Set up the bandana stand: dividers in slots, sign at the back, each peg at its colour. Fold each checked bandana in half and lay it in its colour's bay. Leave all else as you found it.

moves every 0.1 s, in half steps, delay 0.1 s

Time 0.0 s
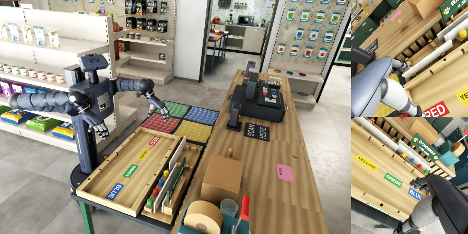C529 R401672509500600500593500463096t515488623i521606624m504606625r487607622l472604602e298635520 L478672560500600500407500537096t515512623i521394624m504394625r487393622l472396602e454652645

hold
B500500497
B500500491
B500500481
B500500471
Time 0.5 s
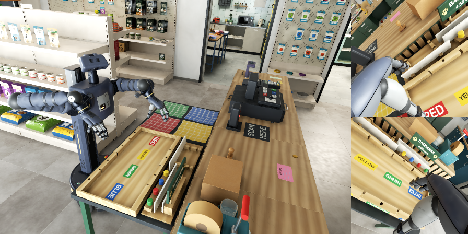C529 R399672508500600500592500462096t515488623i521606624m504606625r487607622l472604602e297635520 L477672558500600500408500538096t515512623i521394624m504394625r487393622l472396602e455652644

R496500499 B500500462
L497500497 B500500454
B500500446
R498500500 B500500439
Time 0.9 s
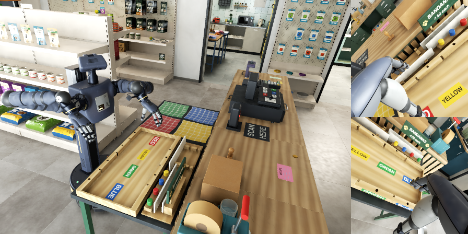C529 R383672503500600500587500451096t515488623i521606624m504606625r487607622l472604602e285635526 L466672543500600500413500549096t515512623i521394624m504394625r487393622l472396602e454652633

B500500433
L498498500 B500500428
B500500424
B500500420
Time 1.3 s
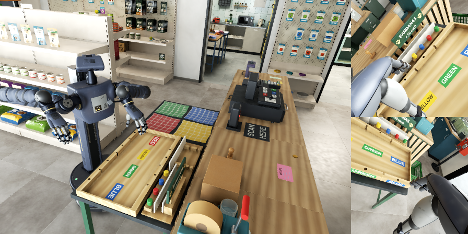C529 R354672499500600500575500434096t515488623i521606624m504606625r487607622l472604602e264635541 L444672521500600500424500565096t515512623i521394624m504394625r487393622l472396602e451652612

B500500418
B500500417
B500500417
R500498502 B500500417
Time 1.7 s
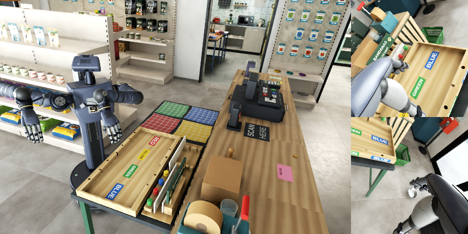C529 R320672501500600500557500418096t515488623i521606624m504606625r487607622l472604602e243635563 L413672501500600500442500582096t515512623i521394624m504394625r487393622l472396602e441652588

B500500419
B500500423
B500500428
B500500433
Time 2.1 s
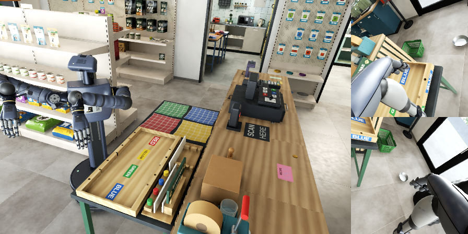C529 R289672511500600500537500407096t515488623i521606624m504606625r487607622l472604602e228635590 L378672489500600500463500593096t515512623i521394624m504394625r487393622l472396602e427652567

R502500500 L502500500 B500500439
B500500446
L502500500 B500500454
B500500463
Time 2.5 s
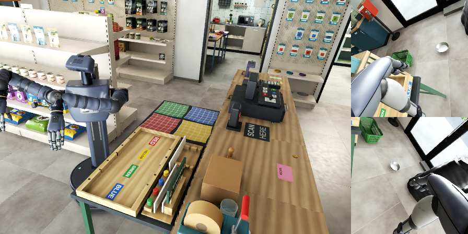C529 R267672523500600500520500402096t515488623i521606624m504606625r487607622l472604602e221635613 L352672486500600500480500598096t515512623i521394624m504394625r487393622l472396602e412652553

R502500499 L504500501 B500500472
B500500481
L504500499 B500500490
R504498499 B504500497
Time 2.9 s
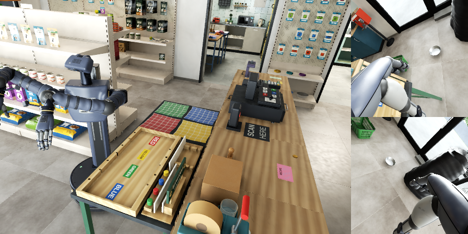C529 R259672530500600500512500401096t515488623i521606624m504606625r487607622l472604602e219635624 L341672486500600500487500599096t515512623i521394624m504394625r487393622l472396602e404652548

B515500500
B530500500
R500504492 B544500500
B554500501
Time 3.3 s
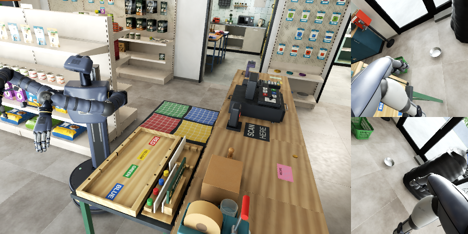C529 R260671522500600500512500401096t515488623i521606624m504606625r487607622l472604602e220635619 L341671479500600499488501599096t515512623i521394624m504394625r487393622l472396602e405652541

B559500501
B560500500
B557500500
B551500500
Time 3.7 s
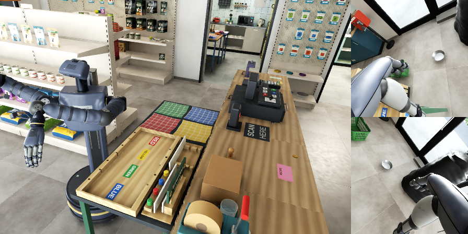C529 R263672497500600500512500401096t515488623i521606624m504606625r487607622l472604602e223635595 L345672453500600500488500599096t515512623i521394624m504394625r487393622l472396602e408652518

B540500500
B526500500
hold
B501500505
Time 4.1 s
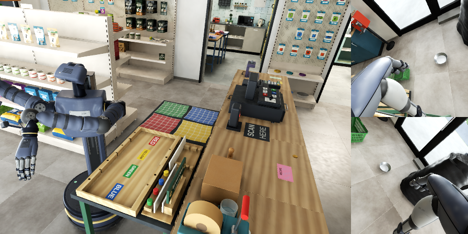C529 R265673481500600501512501401096t515488623i521606624m504606625r487607622l472604602e225635577 L347673437500600501488499599096t515512623i521394624m504394625r487393622l472396602e410652500

B499500513
B500500523
R504502493 L506504493 B500500533
B500500542
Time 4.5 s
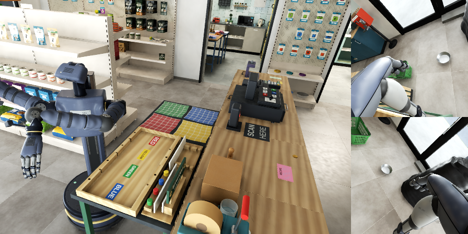C529 R270672478500600500517500401096t515488623i521606624m504606625r487607622l472604602e226635573 L353672438500600500483500599096t515512623i521394624m504394625r487393622l472396602e413652502

R504498501 B500500550
L501498504 B500500557
L502500500 B500500564
R502500499 B500500570
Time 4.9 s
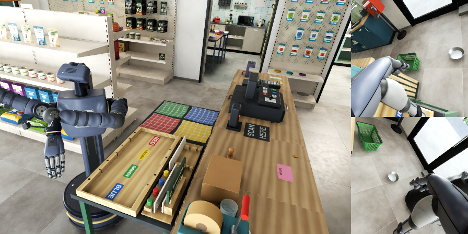C529 R289672467500600500532500405096t515488623i521606624m504606625r487607622l472604602e230635554 L377672440500600500468500595096t515512623i521394624m504394625r487393622l472396602e425652511

L504500501 B500500575
B500500578
B500500581
B500500583
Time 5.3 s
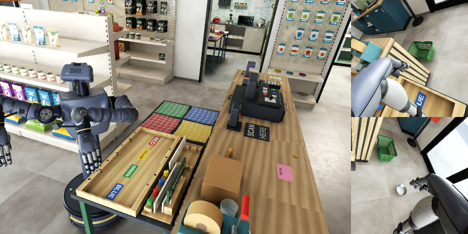C529 R318672455500600500552500415096t515488623i521606624m504606625r487607622l472604602e241635528 L411672449500600500448500585096t515512623i521394624m504394625r487393622l472396602e441652529

L500500500 B500500584
B500500583
B500500581
B500500578
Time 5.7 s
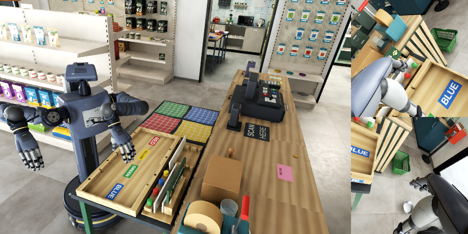C529 R353672451500600500571500430096t515488623i521606624m504606625r487607622l472604602e260635503 L444672468500600500428500570096t515512623i521394624m504394625r487393622l472396602e454652552

B500500574
B500500568
B500500562
L498500500 B500500556
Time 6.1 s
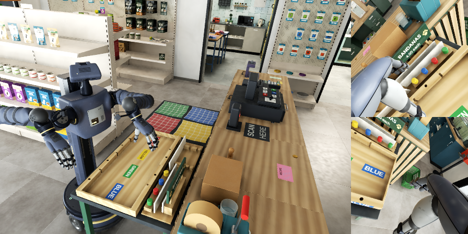C529 R382672454500600500585500447096t515488623i521606624m504606625r487607622l472604602e281635484 L468672490500600500415500553096t515512623i521394624m504394625r487393622l472396602e460652576

B500500549
R498500500 B500500540
B500500530
L499498498 B500500521
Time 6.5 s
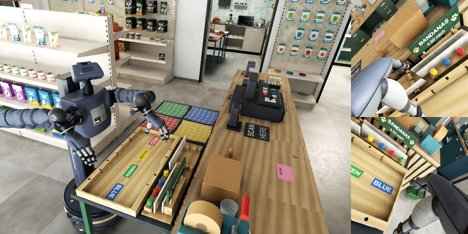C529 R401672459500600500591500459096t515488623i521606624m504606625r487607622l472604602e298635475 L480672506500600500409500541096t515512623i521394624m504394625r487393622l472396602e461652591

L497498497 B500500512
R496500499
L498500500
hold
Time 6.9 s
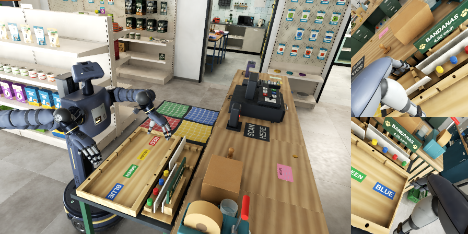C529 R404672460500600500592500462096t515488623i521606624m504606625r487607622l472604602e303635473 L483672510500600500408500538096t515512623i521394624m504394625r487393622l472396602e460652596

hold
hold
R508500500t500507501i500493501m500492500r500493500l500495503 L501502502t500493501i500507501m500508500r500508500l500505503
R516502500t500512501i500488501m500488500r500488500l500491505 L505504505t500489501i500512501m500512500r500512500l500509505e504494509
R533502502t500512501i500487501m500488500r500488500l501491504 L510508509t500488501i500513501m500512500r500512500l500509504e507494516
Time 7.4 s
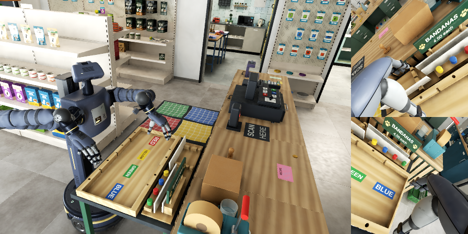C529 R405672460500600500592500462096t515489624i521604625m504605625r487605622l472603603e303635473 L482672510500600500408500538096t515510624i521396625m504395625r488395622l472397603e461652596

R547504503t500512500i500489500m500488500r500488500l501490504 L516512512t500488500i500511500m500512500r500512500l501510504e508494518
R559506502500498500500t500512500i500489500m500488500r500488500l500492503 L519516515t500488500i500511500m500512500r500512500l501508503
R566506501t500512500i500489500m500488500r500488500l500487502 L521518517500498500500t500488500i500511500m500512500r500512500l500513502
R569504502t500512500i500489500m500488500r500488500l500486501 L521520517t500488500i500511500m500512500r500512500l500514501
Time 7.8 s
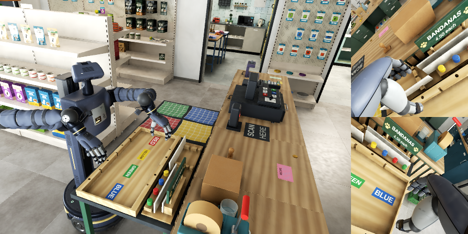C529 R414673461499600500593501462067t515506624i521587626m504588625r488588622l472591608e311631469 L485674512500600500408500538067t515495624i521413626m504412625r488412622l473409608e462651599

R569504502500498498500t500511500i500488500m500488500r500488500l500489500 L523518518t500489500i500512500m500512500r500512500l500511500
R569504502t500510500i500488500m500488500r500488500l500490499 L520518519t500490500i500511500m500511500r500511500l500509499
R569506502t500509500i500487500m500488500r500488500l500490500 L521520517t500492500i500506500m500505500r500505500l500503500
R569506502500498500500t500509500i500494500m500495500r500495500l500494500 L521520517500498500500t500498500i500503500m500503500r500503500l500504500
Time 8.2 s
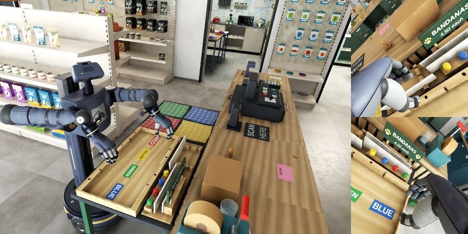C529 R429674461499600500593501463038t515519624i521572626m504573625r488573622l472575609e325624468 L490679516500600500407500537038t515481624i521427626m504427625r488427622l473425609e465654603

R569506502t500508500i500495500m500495500r500495500l500495500 L521520517
R567506502t501508498i500494498m500496499r500497500l500497500 L521520517t500494499i500505499m500503499l500502500
R567506502500498498500t500502500i500498500m500497500 L521518517t500498500i500501500m500501500
R567504502t501508498i500495499m500498499 L520518519t500493498i500504499m500502499
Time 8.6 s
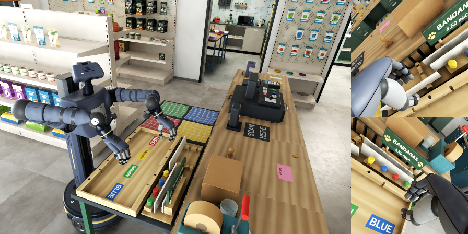C529 R443676462499600500593501464019t515530624i521563625m504565625r488565622l472567609e341618469 L494683520500600500407500537031t515477624i521431625m504430625r488430622l472428609e467657607

R567504502t502519494i500490497m500496498e566502497 L521520517t500501500i500498500m500499500
R566508501t499499500i500501500m500500501e563512492 L521520517500498500500
R562512498499498498500i500505501m500501501e558524489 L521518517
R556518499e552528488 L521518517
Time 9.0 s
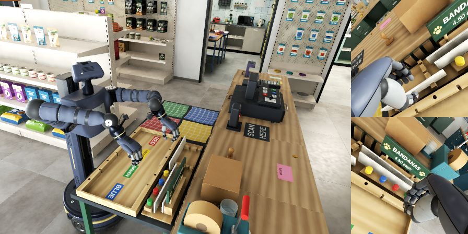C529 R458677462499600500594501465002t517542621i521556623m504561624r488564622l472566609e355618468 L499687523500600500407500536028t515474624i521432625m504431625r488430622l472428609e469660611

R549524499t500495502e550528489 L521518517
R545528500e546522495 L521518517
R543532500e544524496 L521520517500498500500
R542532498e542526496 L521520517
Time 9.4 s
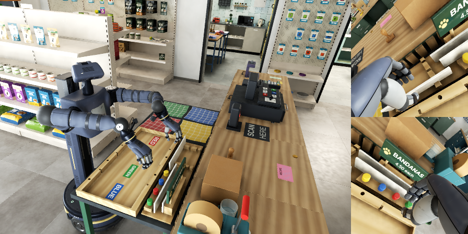C529 R469682462500600500594500466018t515530624i521563625m504563625r488564622l472566609e366624467 L503691527500600500407500536029t515475624i521431625m504430625r488430622l472428609e470663614

R542532498e542524498 L521520517
R541532499 L521518517
R541532499 L520518519
R541532499 L520520519
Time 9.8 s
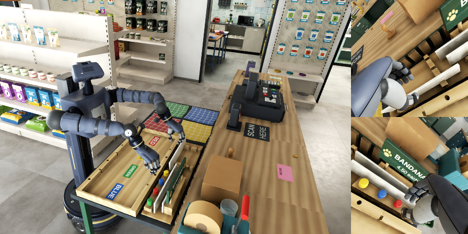C529 R478689462500600500594500466018t515530625i521563625m504563625r488564622l472566609e376628466 L508695531500600500406500535029t515475624i521431625m504430625r488430622l472428609e471665618

R541532499 L521520517500498500500
R537530499 L517516514
R531526499 L516512512
R522516501 L510510511
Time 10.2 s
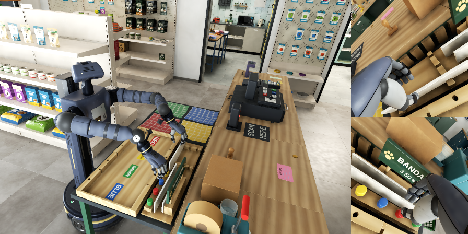C529 R487696462500600500594500466018t515530625i521563625m504563625r488564622l472566609e385632469 L512699534500600500406500534029t515475624i521431625m504430625r488430622l472428609e472668621

R512510501 L506506508
R506504499
L500500500
hold
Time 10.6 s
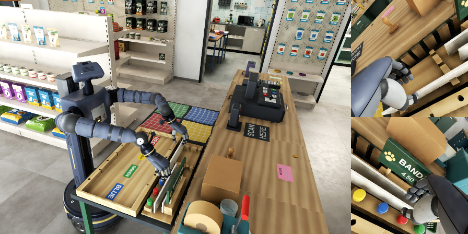C529 R490698462500600500594500466018t515530625i521563625m504563625r488564622l472566609e388634470 L513701536500600500406500534029t515475624i521431625m504430625r488430622l472428609e472669622

hold
R500504500e501508496 L500502500t500497500i500503500m500503500r500504500l500504500
R504508499e503514495 L500506500t500496500i500502500m500501500
R509516496e509520496 L500514500t501484496i500508498m500504499
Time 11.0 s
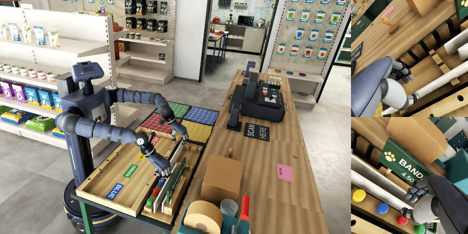C529 R491699462500600500594500466018t515530625i521563625m504563625r488564622l472566609e388635469 L513701536500600500406500534027t515474624i521432625m504432625r488432622l472430609e472669622

R514520495e513522497 L502518500t500497500i500501500m500501500
R515526495e515530495 L502522500t501486496i500508498m500505499
R515526495500502500500e515530495 L502524500t499507502i500498501m500501501
R512528495e512530495 L500524500t500496499i500502500m500501500
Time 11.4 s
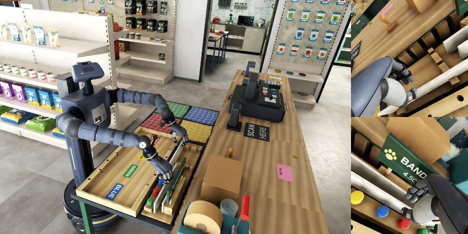C529 R494704461500600500594500466018t515530625i521563625m504563625r488564622l472566609e391640469 L514705536500600500406500534010t516462622i521439624m504435624r488434622l472432609e472671622

R507526497 L500522500t499509503i500496502m500499501
R500524498 L500520500i500498501
R498520501 L500520500
R498512501 L500520500t500503500i500499500
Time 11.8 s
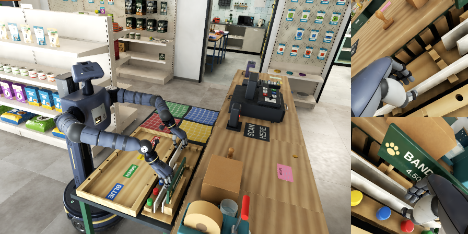C529 R495709460500600500594500465018t515530625i521563625m504563625r488564622l472566609e393644468 L514710536500600500406500534020t515470624i521435626m504435625r488434622l472432609e472673623

L500520500
L500512502
hold
hold
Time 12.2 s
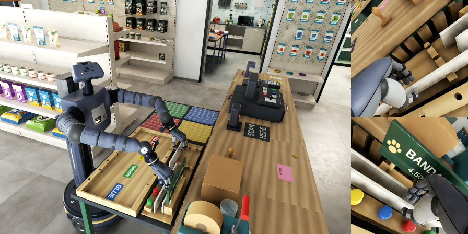C529 R495710460500600500594500465018t515530625i521563625m504563625r488564622l472566609e393645468 L514713536500600500406500534022t515472624i521435626m504435625r488434622l472432609e472675623

hold
R500500500 L500500500
R500508500e500506502 L500508500e500512498
R500522500e500518502 L500522500e500524498
R500528500e500528500 L500530500e500530498
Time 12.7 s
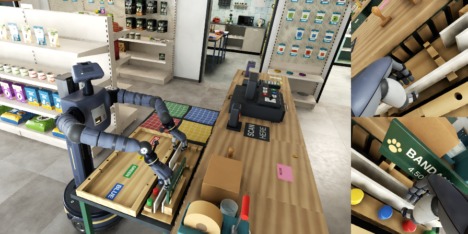C529 R495711460500600500594500465018t515530625i521563625m504563625r488564622l472566609e393645468 L514715536500600500406500534022t515472624i521435626m504435625r488434622l472432609e472676623

R500522500e498522500 L500522498e500522498
hold
Rm500504501 L500500500
Rm500505501
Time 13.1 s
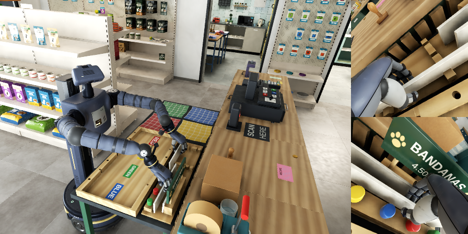C529 R494714460501600500594499465016t515530625i521563625m504560624r488564622l472566609e392649468 L514718536500600500406500534022t515472624i521435626m504435625r488434622l472432609e472681623

Rm500505502
Rm500506502
Rt500507499i500496500m500498501r500495500l500495500 Lt500495500i500506500m500505500r500505500l500505500
Rt500507500m500497501
Ri500496500m500496500r500494500l500494500 Li500506500m500505500r500505500l500506500
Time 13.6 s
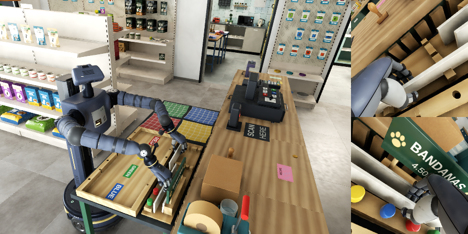C529 R494714460501600500594499465015t515531625i521562625m504561625r488563622l472565609e392649468 L514718536500600500406500534020t515471624i521436626m504436625r488435622l472433609e472681623

Rt500504500i500496500m500495500r500494500l500494500 Lt500496500i500506500m500505500r500505500l500506500
Rt500501500i500496500m499500500r500494500l500494500 Lt500496500i500506500m500505500r500505500l500506500
Ri500495500r500494500l501494500 Lt500496500i500506500m500505500r500505500l500506500
Ri500495500m500501500r500500499 Lt501500500m500505500r500505500l501506500
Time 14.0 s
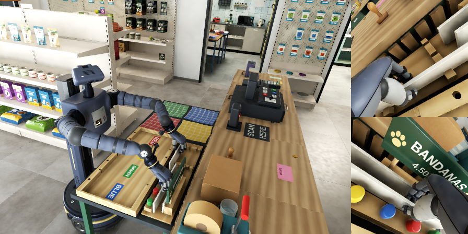C529 R495715460500600500594500465006t515536625i521557625m504557626r487556622l472557609e393649468 L514718536500600500406500534007t515465624i521444626m504443625r488442622l472441610e472681623

Rt501514495i500495498m501496499r500497499 Lt500496499i500505498m500501499r500508500l501506500
Rt503530488i499489495m501492497r501496498 Lt502481493i499512495m500505497r500506500
Rt505541478i498482490m501489495r501495498l500498499 Lt504466483i498518491m500507495r501504498
Ri498480490r501494497 Lt505460478i498521489m501509495r501507497l500502499
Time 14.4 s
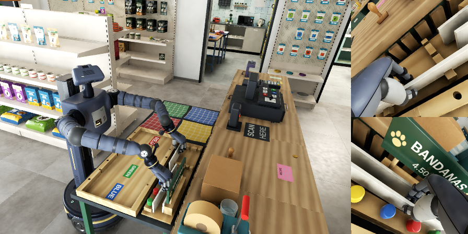C529 R495715460500600500594500465003t515537625i521555625m504555625r487554622l473554610e393649468 L514718536500600500406500534004t515465625i521446626m504445625r487447623l473448610e472681623

Rt505539478i496479489m500489494l500498499 Li496520490m501508496
Rm500490495 Li494521490r501506497l500503499
Rr501495498l501498500 Lt505462479r501508496l502503499
hold
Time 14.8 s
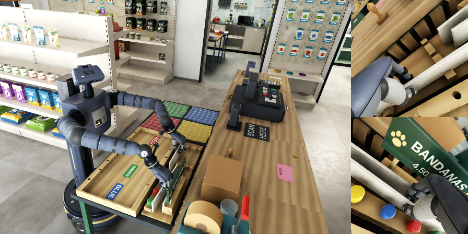C529 R495715460500600500594500466002t516538624i523555625m504555625r487554622l472553609e393649468 L514718536500600500406500535002t515463624i522446626m505446624r487446623l472448610e472681623

R500498500500500500500
R498496500500498500500 L500496502500500500500
R498490500500496500500 L500492502500502500500
R498482500500494500500 L500482502500504500500
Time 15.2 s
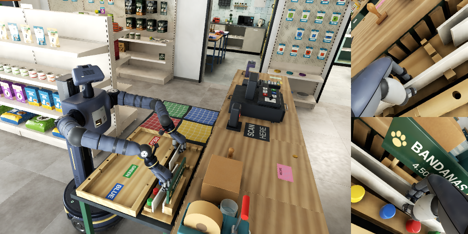C529 R495715460500600500594500467002t516539624i522556625m505555625r488554622l473552609e393650468 L514718536500600500406500535002t515463624i520446626m505446624r486447622l472448610e472681623

R498472500500494500500 L498472501500504500500
R496466501i497478489l502499499 L498466501500504500500
R496462501500498500500 L496460501
R496458499500498500500 L495456503i500523489m500508497r502507497l500501499
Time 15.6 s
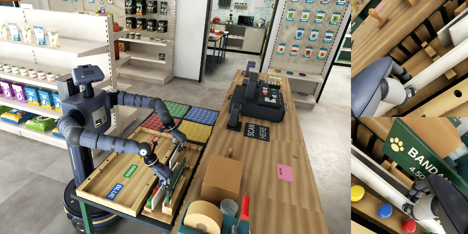C529 R494710460500600500595500470002t516539624i522556625m505555625r488553621l473551609e391649467 L514714536500600500408500539002t515463624i519446626m505446624r486448622l473449609e472679624

R496456499t504538479i497476489r500497499l499500500 L490454506t504464480i500524488
R494456499 L484456508t503465481i500527486
R494458499 L483462510
R494468501 L486472507500502500500
